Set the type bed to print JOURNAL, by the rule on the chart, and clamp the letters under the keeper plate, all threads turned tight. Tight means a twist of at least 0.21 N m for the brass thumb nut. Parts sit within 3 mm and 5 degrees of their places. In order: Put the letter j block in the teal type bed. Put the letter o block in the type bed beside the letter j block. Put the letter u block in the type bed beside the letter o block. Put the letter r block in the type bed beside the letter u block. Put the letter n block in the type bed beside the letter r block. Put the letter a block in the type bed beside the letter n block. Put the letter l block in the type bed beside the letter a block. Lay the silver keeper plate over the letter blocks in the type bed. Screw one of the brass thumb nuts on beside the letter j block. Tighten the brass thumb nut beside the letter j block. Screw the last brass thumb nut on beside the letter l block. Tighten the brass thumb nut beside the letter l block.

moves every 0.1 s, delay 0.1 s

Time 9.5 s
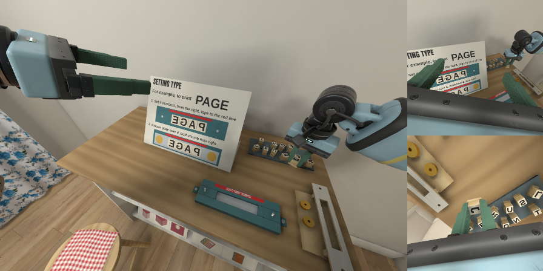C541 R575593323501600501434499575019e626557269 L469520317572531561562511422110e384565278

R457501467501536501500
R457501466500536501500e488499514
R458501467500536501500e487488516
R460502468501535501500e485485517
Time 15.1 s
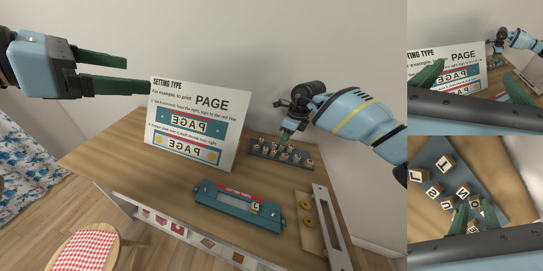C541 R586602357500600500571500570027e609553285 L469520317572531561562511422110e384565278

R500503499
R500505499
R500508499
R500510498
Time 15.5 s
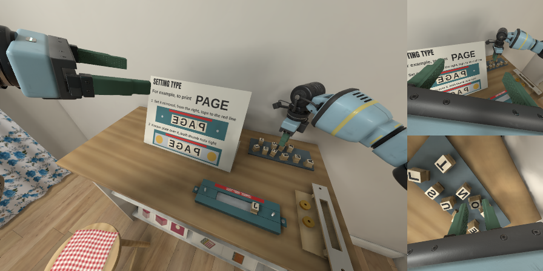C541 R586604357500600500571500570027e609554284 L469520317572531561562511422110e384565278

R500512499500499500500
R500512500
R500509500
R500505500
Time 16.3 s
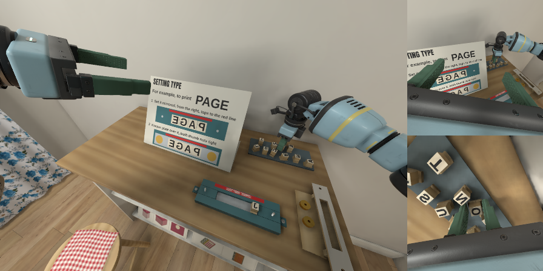C541 R586609357500600500571500571026e609557284 L469520317572531561562511422110e384565278

hold
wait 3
R500495500
R500489500
R499478499
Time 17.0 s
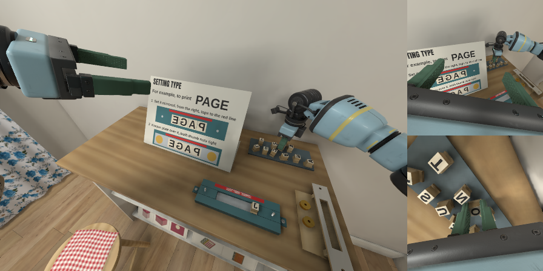C541 R586608356500600500571500571019e609556284 L469520317572532561562511422110e384565278

R496471495
R486470483500497500500
R475476469500494500500
R467486461500492500500e516496488
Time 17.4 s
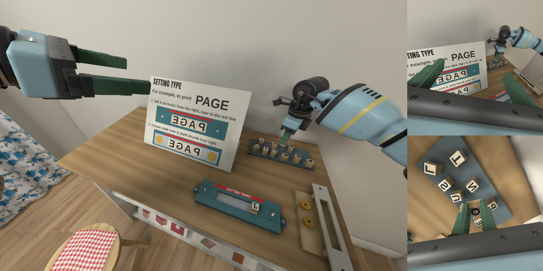C541 R582596352500600500569500573019e612552283 L469520317572531561562511422110e384565278

R464495457499491500500
R462501455499491500500
R461502455499491501500
R462501455499491501500
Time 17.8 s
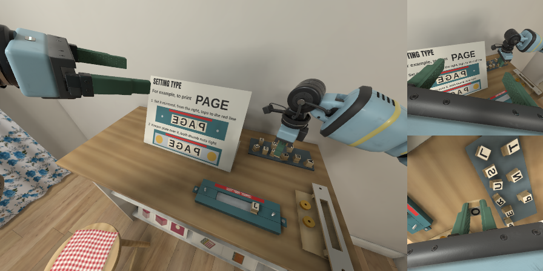C541 R566594333501600501558499581019e617552279 L469520317572531561562511422110e384565278

R462501455499491501500
R461501455499491500500
R461501455499491500500
R462502456499491500500e489494510
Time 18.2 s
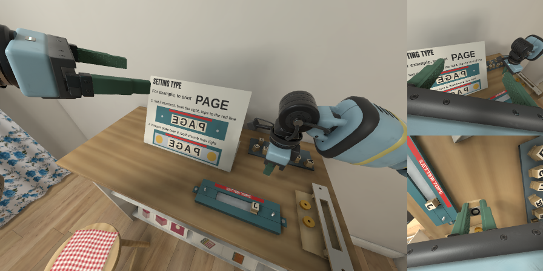C541 R547594312500600501546499589019e615554280 L469520317572531561562511422110e384565278

R465503458499492501500e487489511
R471507465500493501500e484495511
R477511473500495500500
R486512485499497500500
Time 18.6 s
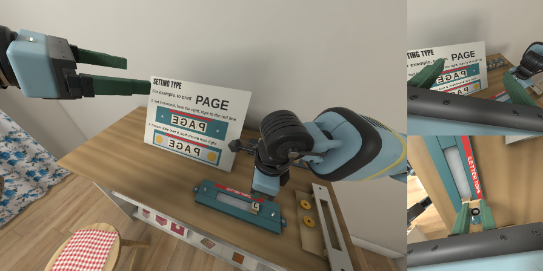C541 R535596296500600501536499593019e609552285 L469520317572531561562511422110e384565278

R494511494
R499507499 L500500500
hold
hold
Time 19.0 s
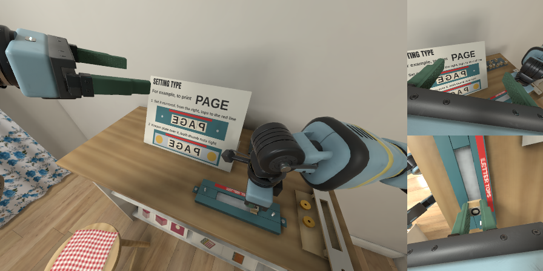C541 R533599295500600500535500594019e608554285 L469520317572531561562511422110e384565278

hold
R499501500
R499502500
R499505500
R499507499
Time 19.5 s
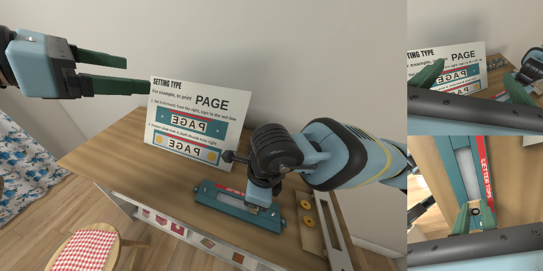C541 R533601295500600500535500593019e608555285 L469520317572531561562511422110e384565278

R499509499
R499510500
R500509500
R500508500
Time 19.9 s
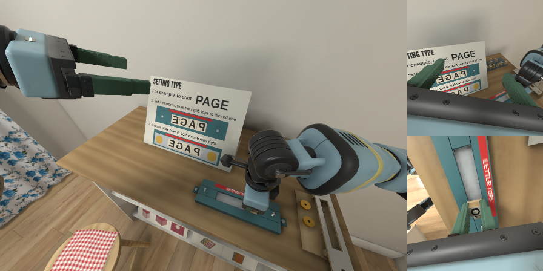C541 R532605295500600500535500593019e608557285 L469520317572532561562511422110e384565278

R500507500
R501506500
R501504500
R501504499
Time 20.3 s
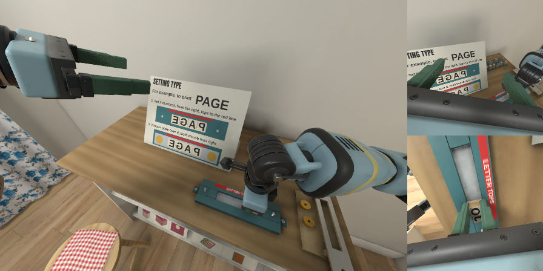C541 R533607295500600500536500593019e608558285 L469520317572531561562511422110e384565278

hold
hold
hold
R500500499500500500510
R500500499500500500508
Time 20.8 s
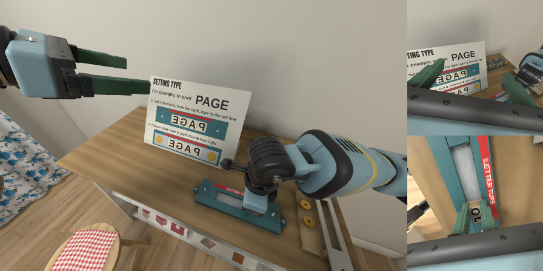C541 R533607295500600500536500593019e608559284 L469520317572531561562511422110e384565278

hold
hold
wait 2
R500495501
R500489501
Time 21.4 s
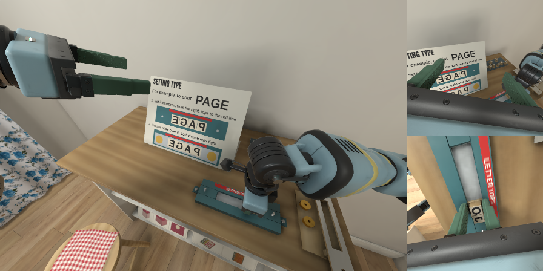C541 R533607294500600500536500593027e608559284 L469520317572531561562511422110e384565278

R502480503
R506473508500502500500
R517476521500505500500
R527483534500507500500
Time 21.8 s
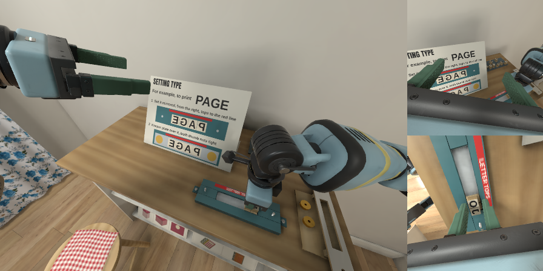C541 R534599296500600500537500593027e609554285 L469520317572531561562511422110e384565278

R533492542500509500500
R534497545500510500500e512493491
R535500545500510500500
R535499545500510500500
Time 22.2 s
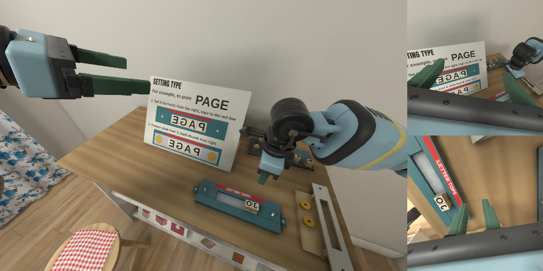C541 R547595313500600500548500588027e615551280 L469520317572531561562511422110e384565278

R535500545500510500500
R535500546501509499500
R535501545501509499500
R532503542501509500500
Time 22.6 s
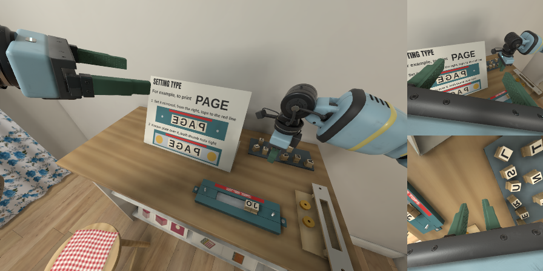C541 R562595333500600499560501580027e616550280 L469520317572532561562511422110e384565278

R525510533501507500500
R517516523501505500500
R508517512
R502513504
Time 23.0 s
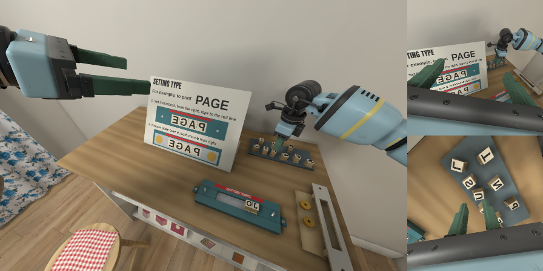C541 R574599347499600500569501573027e613551282 L469520317572532561562511422110e384565278

R500507500
R499502500
hold
hold
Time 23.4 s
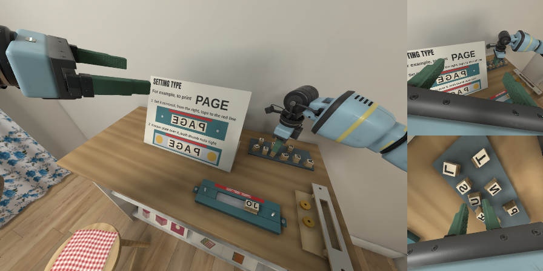C541 R575603348499600500569500572027e613553282 L469520317572531561562511422110e384565278

R500503501
R500506501
R500510501
R500513501
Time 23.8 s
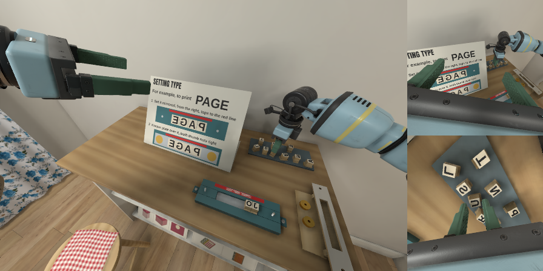C541 R574604348500600500569500572027e613554282 L469520317572531561562511422110e384565278

R500512500
R500508500
hold
hold
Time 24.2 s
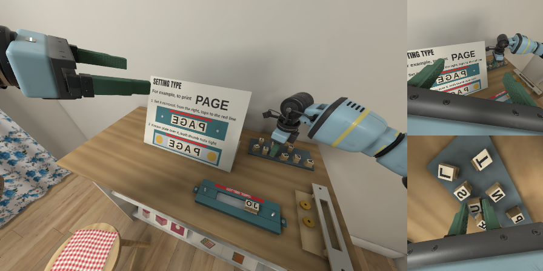C541 R574609348500600500569500572027e612555282 L469520317572532561562511422110e384565278

R500500500500500500488
hold
hold
hold
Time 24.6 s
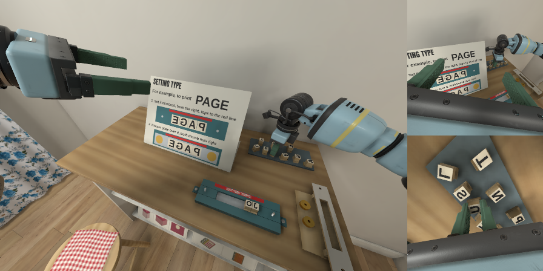C541 R574609348500600500569500572019e612555282 L469520317572531561562511422110e384565278

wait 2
R500494500
R499487499
R498475497500496499500
R495468495499489499500
R490472489499477500500
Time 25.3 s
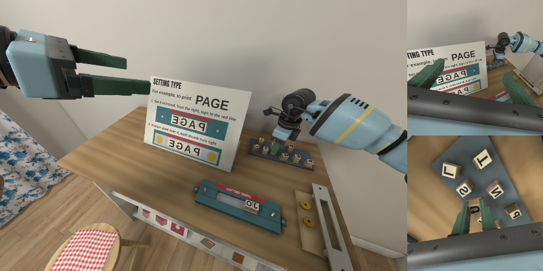C541 R574601348500600500566499576019e613551282 L469520317572531561562511422110e384565278

R485481483499467500500
R484489480499462500500e505492497
R483494480499461500500
R482499480498461500500
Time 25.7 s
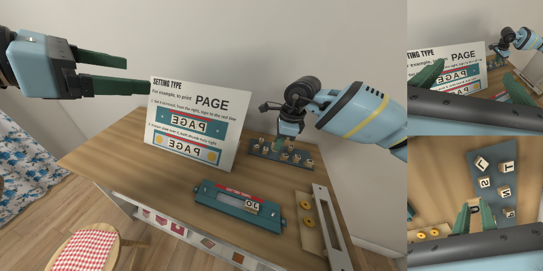C541 R568594342500600501529499596019e614549281 L469520317572531561562511422110e384565278

R482500480498461500500
R482500480499461500500
R483500480499461500500
R483501480499461500500
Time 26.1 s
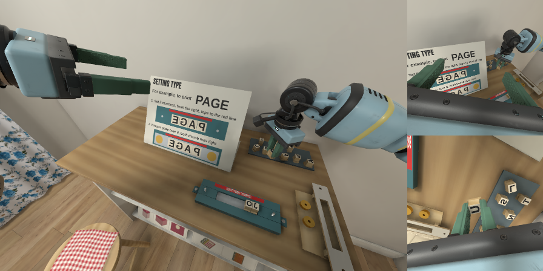C541 R561593333500600500471500596019e615548280 L469520317572531561562511422110e384565278

R482501480498461500500
R482500480498461500500
R482500480499461500500
R483500480499461500500e499498501
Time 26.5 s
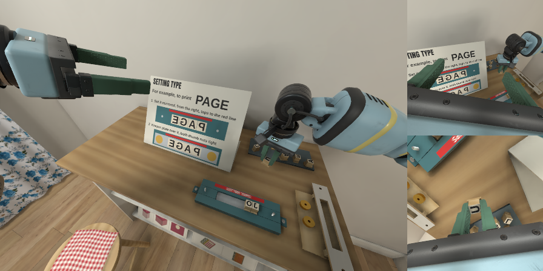C541 R552593323500600500418500557019e614549281 L469520317572531561562511422110e384565278

R483500480499461500500e496497503
R482500480499461500500
R482501480499461500500
R482500481499461500500
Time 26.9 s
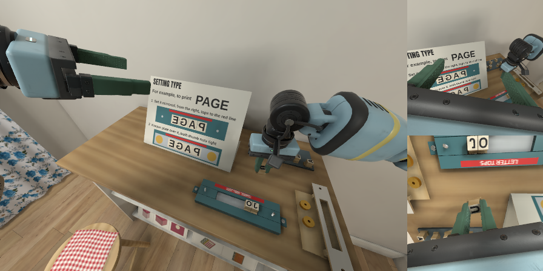C541 R545593315500600500400500509019e613549282 L469520317572531561562511422110e384565278

R483500481499461499500
R483500480499461499500
R483501480499461500500
R483503481499461500500e490499506
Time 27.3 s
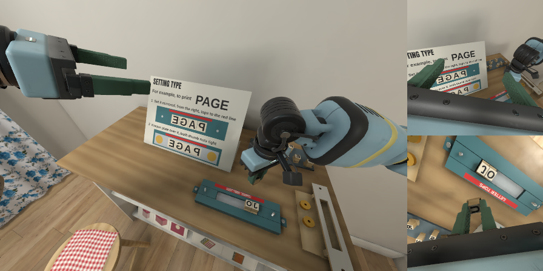C541 R537593306500600501416500446019e609550285 L469520317572531561562511422110e384565278

R483505481499462500500
R485507483499467500500
R488509486499473500500
R493511492499484500500
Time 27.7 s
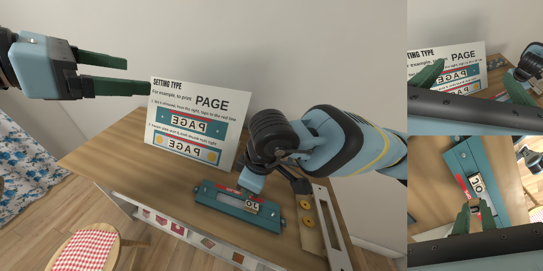C541 R530596298500600500454500411019e605551288 L469521317572531561562511422110e384566278

R496512496500493500500
hold
R500502500500499500500
hold
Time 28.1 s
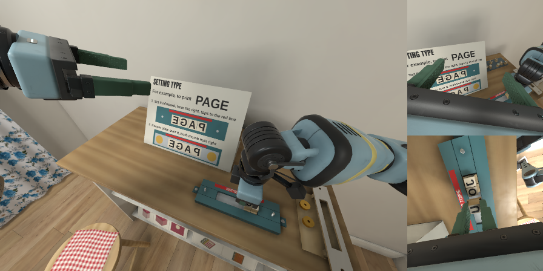C541 R528600296500600500464500407019e604553288 L469521317572532561562511422110e384566278

hold
R500501500
R501502500
R502504499501500501500
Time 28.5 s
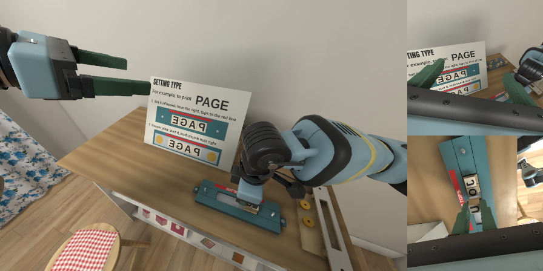C541 R528600296500600500465500406019e604553288 L469521317572531561562511422110e384566278

R502507499
R501509499
R501512500
R501515499
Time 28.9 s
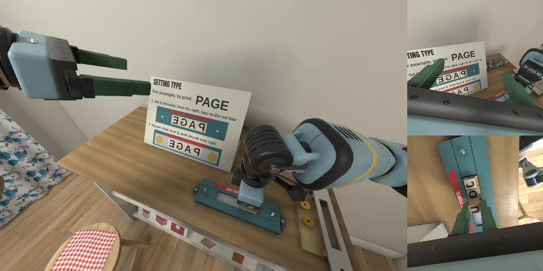C541 R529602296499600501465501406019e605555287 L469521317572531561562511422110e384566278

R501515499
R500508500
R500505500
R500504500
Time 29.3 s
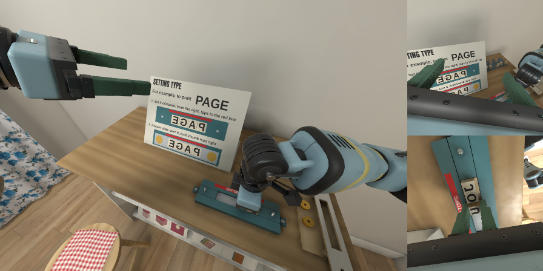C541 R529607296499600501465501406019e605557286 L469521317572532561562511422110e384566278

R501503500
hold
hold
R500500499500500500510
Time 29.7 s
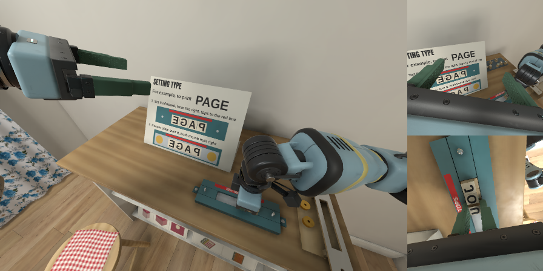C541 R529608296499600501465500406019e606558286 L469520317572531561562511422110e384566278

R500500499500500500508
R500500500
hold
hold
hold
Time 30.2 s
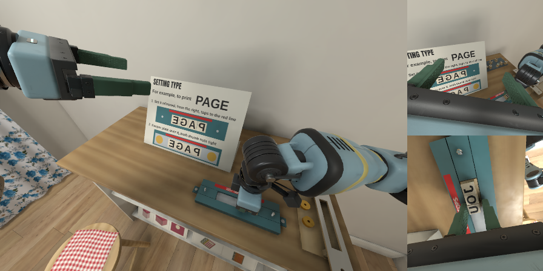C541 R529608296499600501465500406027e606558286 L469521317572531561562511422110e384566278

R500495500
R501489500500501500500
R503479503500503500500
R508473508500506500500
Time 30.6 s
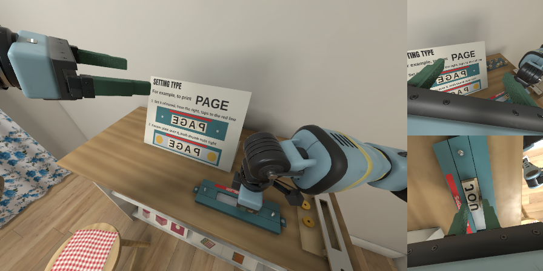C541 R530603296499600501463500407027e606555286 L469521317572531561562511422110e384566278

R521476520500514500500
R534484531499523500500
R542492537499528500500
R544498538500530500500e521494484
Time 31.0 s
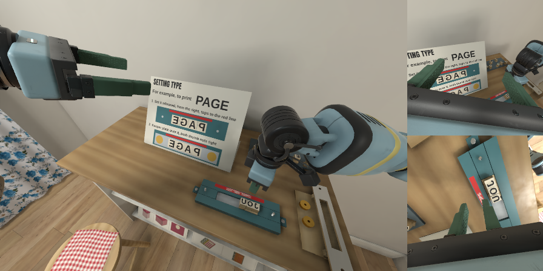C541 R540595306499600500442499419027e611552283 L469520317572531561562511422110e384566278

R544500539501530500500
R543500539501530500500
R543500539500530500500
R543500539500530499500
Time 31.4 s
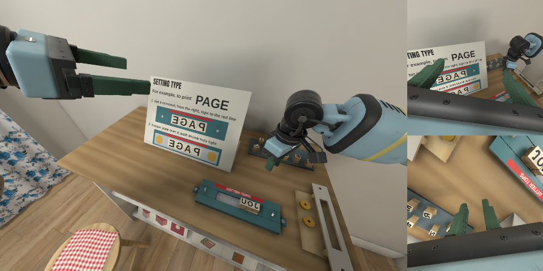C541 R559595323499600500412499453027e619550277 L469520317572531561562511422110e384565278

R543500539501529499500
R541502537501528499500
R533508531501523499500
R524514523501516499500
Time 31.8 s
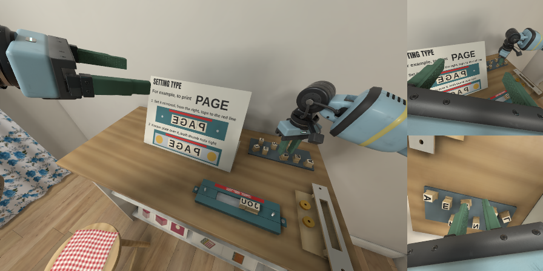C541 R579597340500600500400500497027e620550276 L469520317572532561562511422110e384565278

R512515512501509500500
R503513504
R500507501
hold
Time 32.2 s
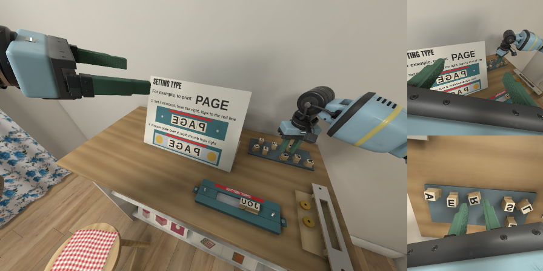C541 R582602344499600500400499505027e619552277 L469520317572532561562511422110e384565278

hold
R500502499
R500504499
R501508499
R501511499
